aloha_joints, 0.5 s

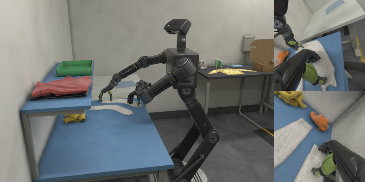R joints 65 53 -89 76 56 -34 36, 588 -343 836, 1 0 -100, 100 8 1, 66, tips 15 6 124, 21 87 125, 4 87 126, -12 88 122, -28 90 109. L joints 52 -8 -92 85 24 -62 48, 338 -235 836, 1 -2 -100, -61 79 -2, 67, tips 15 -6 125, 21 -87 126, 4 -87 125, -12 -88 122, -27 -90 109. Torso joints 477. Base. Camera 446 1651 1574, -6 -95 -31, -100 7 -1
[0.906, -0.140, -1.612, 1.479, 0.427, -1.084, 0.846, 0.69, 0.015, -0.006, 0.125, 0.021, -0.087, 0.126, 0.004, -0.087, 0.125, -0.012, -0.088, 0.122, -0.027, -0.090, 0.109, 1.127, 0.920, -1.551, 1.320, 0.984, -0.594, 0.622, 0.69, 0.015, 0.006, 0.124, 0.021, 0.087, 0.125, 0.004, 0.087, 0.126, -0.012, 0.088, 0.122, -0.028, 0.090, 0.109, 0.477, 0.000, 0.000, 0.000]

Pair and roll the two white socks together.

[0.903, -0.137, -1.615, 1.478, 0.420, -1.079, 0.848, 0.03, 0.017, -0.046, 0.117, 0.020, -0.063, 0.123, 0.004, -0.068, 0.123, -0.012, -0.071, 0.122, -0.027, -0.073, 0.109, 1.123, 0.916, -1.551, 1.313, 0.983, -0.590, 0.622, 0.17, 0.017, 0.037, 0.121, 0.021, 0.067, 0.123, 0.004, 0.072, 0.124, -0.013, 0.072, 0.122, -0.028, 0.073, 0.109, 0.477, 0.000, 0.000, 0.000]
